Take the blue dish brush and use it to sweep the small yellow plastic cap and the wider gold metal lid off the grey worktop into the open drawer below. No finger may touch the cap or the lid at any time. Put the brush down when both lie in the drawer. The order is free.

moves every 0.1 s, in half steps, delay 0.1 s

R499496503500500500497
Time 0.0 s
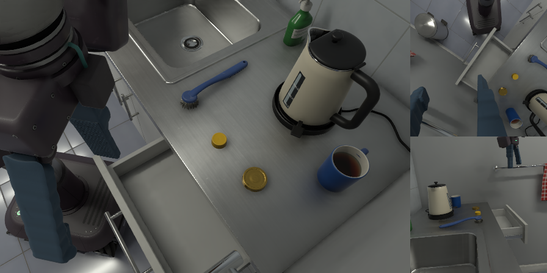C561 R467589292501600500519500598116e420480312

R503504514500498500500
R509514531500492500492
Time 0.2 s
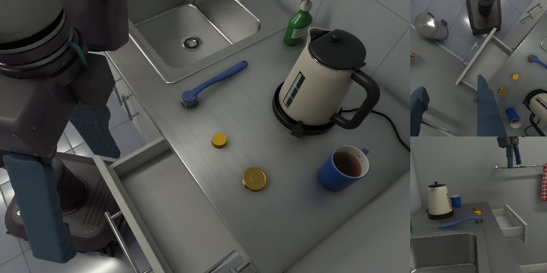C561 R467589292501600500519500598114e420480312

R517526551499486503500
R526536569499482503495
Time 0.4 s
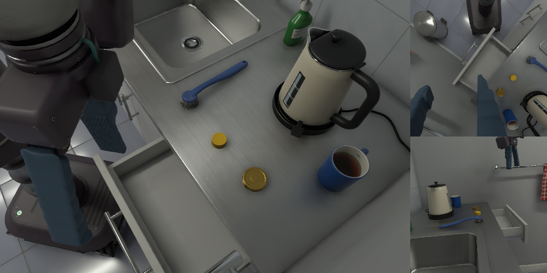C561 R468590294501600500516500599108e422481314

R532542580499480503500
R534544586500478500494
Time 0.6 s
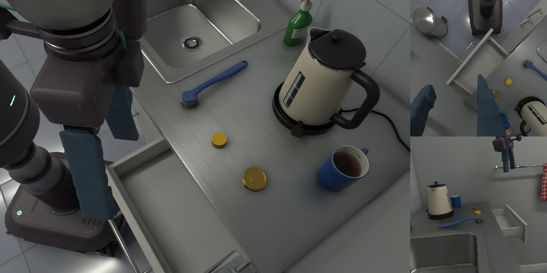C561 R472596304498600499508501600103e426483318

R537544587500478500500
R537544587500478500495
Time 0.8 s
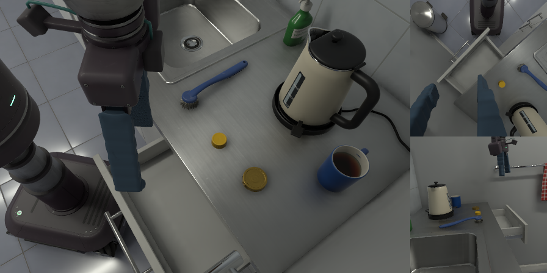C561 R476602313498600499499501600097e432486324

R536544585500478500500
R533544584501478502495
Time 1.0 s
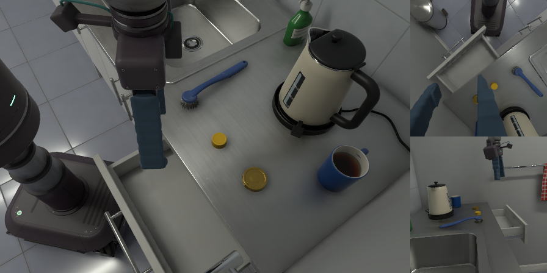C561 R480607323497600498491502600092e437489331

R536544585503478501500
R538544584502478499494
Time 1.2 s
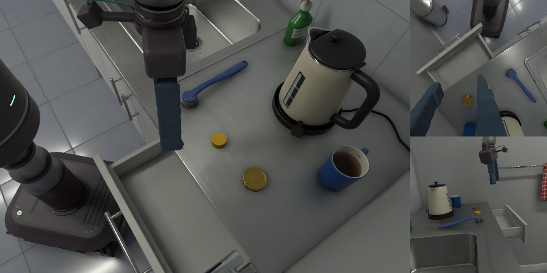C561 R484612332495600497482502598087e443493338

R536546585500478500500
R534546586500478500495
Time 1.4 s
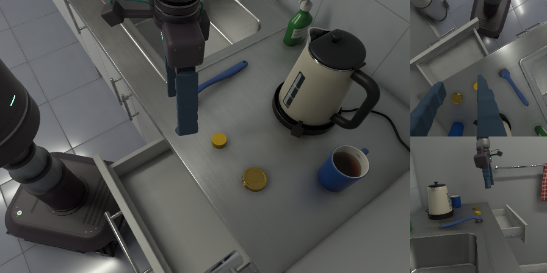C561 R487616339495600497476502597081e448498344

R536544585502476499500
R537544582502478499494
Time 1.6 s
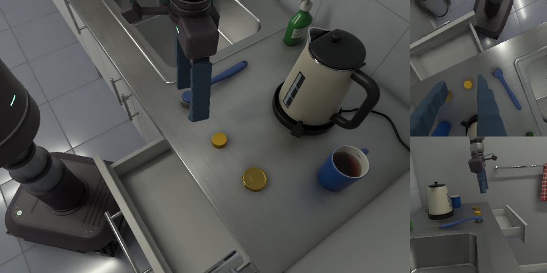C561 R491622348494600496468502595076e453503352

R537544582502478499500
R535546583500478500495
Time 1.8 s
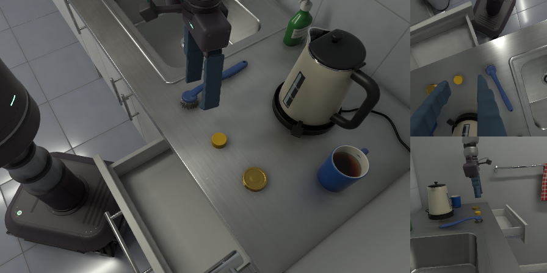C561 R495627357493600496460501592070e457508359

R538546584502478499500
R533546584502478499495
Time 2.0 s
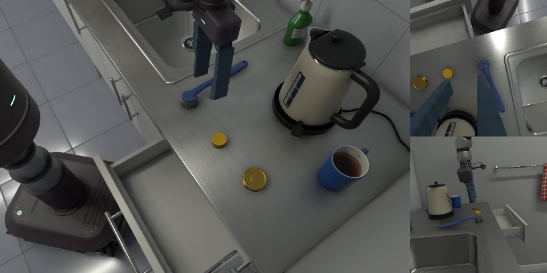C561 R500633369492600494450501587065e461515367

R536542579502478499500
R533542577500478500500
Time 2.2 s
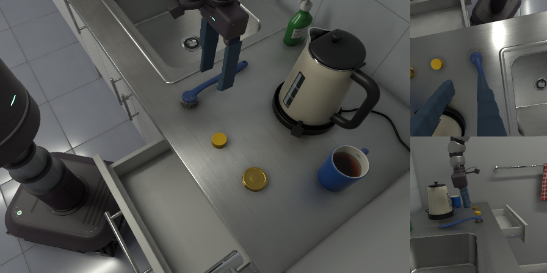C561 R504639378492599494443500582060e465521374

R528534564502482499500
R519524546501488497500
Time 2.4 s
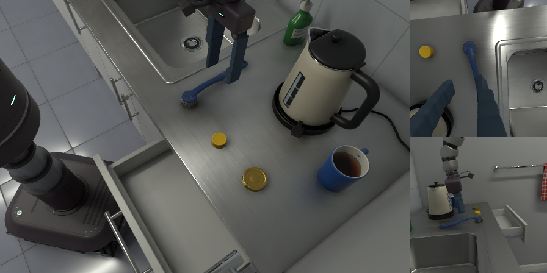C561 R508644387491599492437500577060e468529381

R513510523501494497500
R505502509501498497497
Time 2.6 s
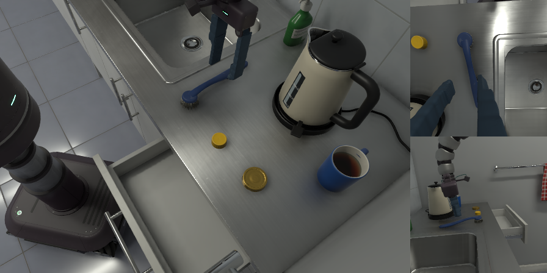C561 R510646391492599492434500575060e469534385

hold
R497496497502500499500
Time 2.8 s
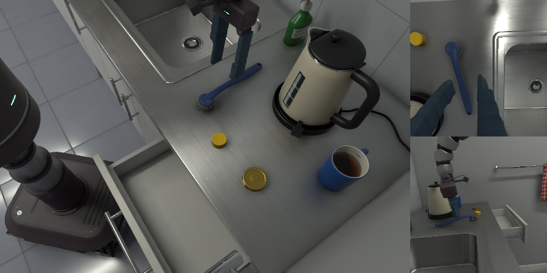C561 R510647392492599492433500575058e469535386

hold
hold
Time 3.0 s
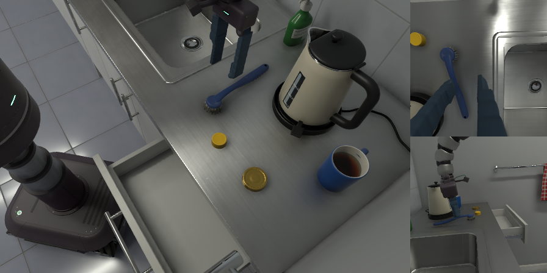C561 R510647392492599493433500575057e469535386

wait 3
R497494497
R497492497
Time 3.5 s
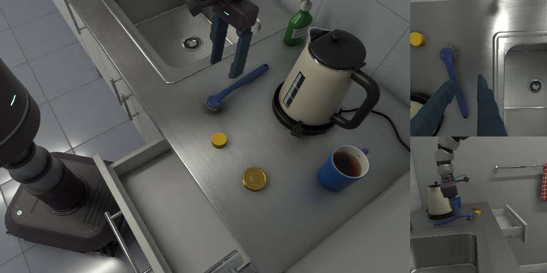C561 R510647392492599493433500575057e469535385

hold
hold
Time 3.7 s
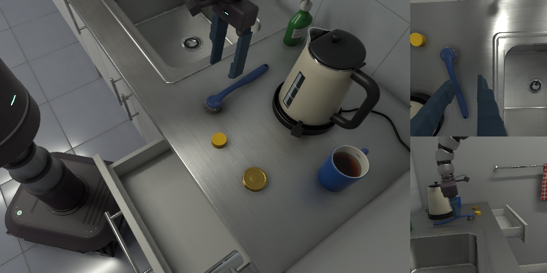C561 R510646391492599493433500575057e469534385

hold
R521498492
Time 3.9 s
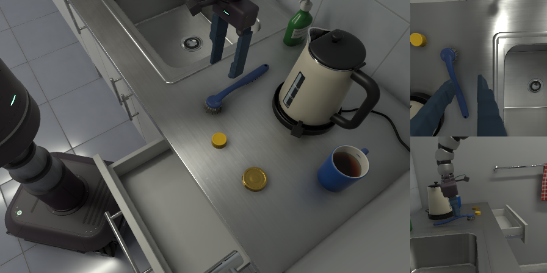C561 R510646391492599493433500575057e469534385

R540498487500498500497
R544504481500498500497
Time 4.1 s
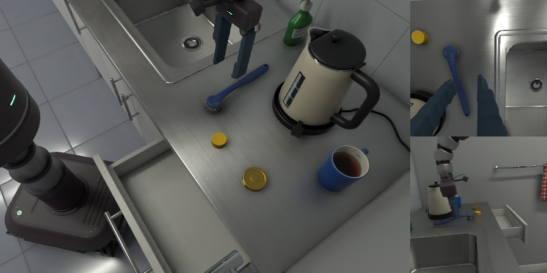C561 R513646391492599493433500575057e470536385

R545504483501498497500
R542508482
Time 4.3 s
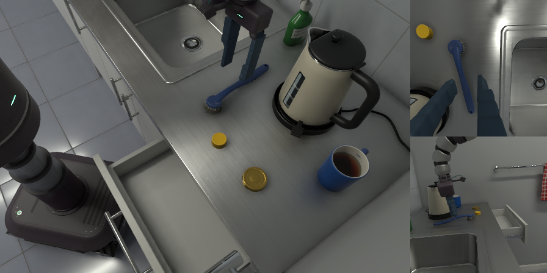C561 R518647389492599493433500574054e473541383

R539512483499498498493
R523532487
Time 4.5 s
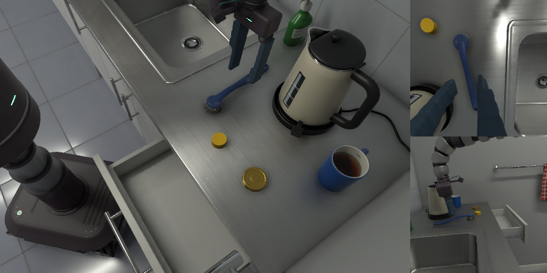C561 R523648387492599493432500574051e475547382

R508546493500498500497
R504546492
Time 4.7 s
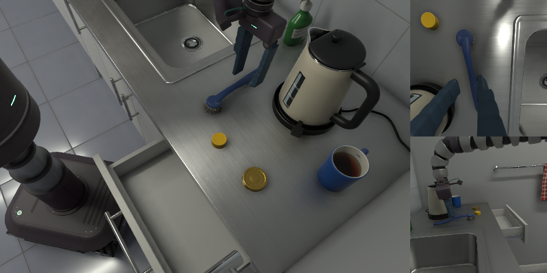C561 R525651386492599493432500573047e477554381

R502536493501500497500
R499518496
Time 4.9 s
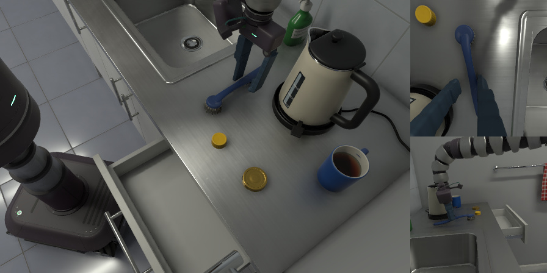C561 R526658386492599493432500573045e478562380

hold
R499494498
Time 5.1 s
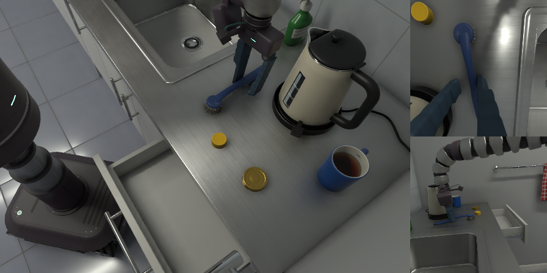C561 R526659386492599493432500573045e478563380

R499494498500500500460
R499496498500500500460
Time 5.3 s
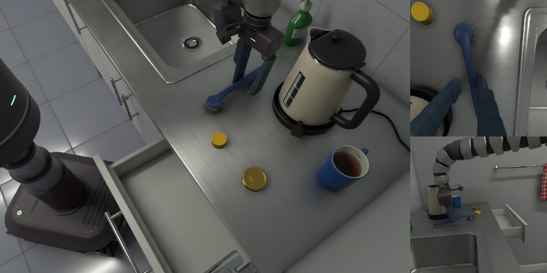C561 R526659385492599493432500573044e478562380

R497498499500500500460
hold
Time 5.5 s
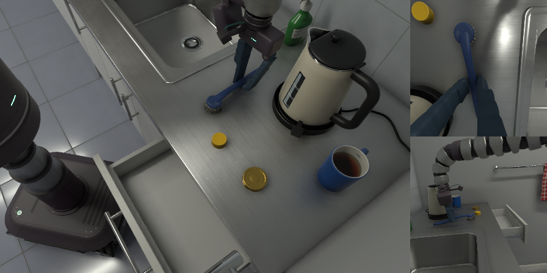C561 R526659385492599493432500573021e478563380

hold
hold
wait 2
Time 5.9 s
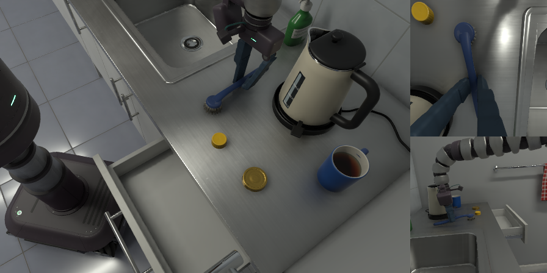C561 R526659385492599493432500573020e478563380

R497474499499496498500
R497454497501490497500
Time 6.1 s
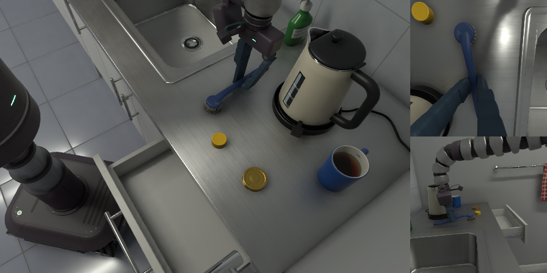C561 R526659385492599493431500573020e478563380

R493450492502480499500e498444501
R486464484501470502500
